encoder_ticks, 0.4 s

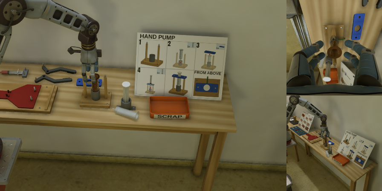R joints 43 28 102 0 50 -42, 692 -374 160, 0 0 -100, 100 -2 0, 54, tips 18 -35 147, 18 35 147, -18 35 146, -18 -35 147. Torso joints 384. Base. Camera -587 -608 1228, 73 0 -68, 3 -100 4
2538,2362,3211,2047,2616,1571,54,18,-35,147,18,35,147,-18,35,146,-18,-35,147,384,0,0,2048

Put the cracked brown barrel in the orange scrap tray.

2538,2377,3221,2046,2590,1572,53,18,-34,147,18,34,147,-18,35,146,-18,-34,147,384,0,0,2048
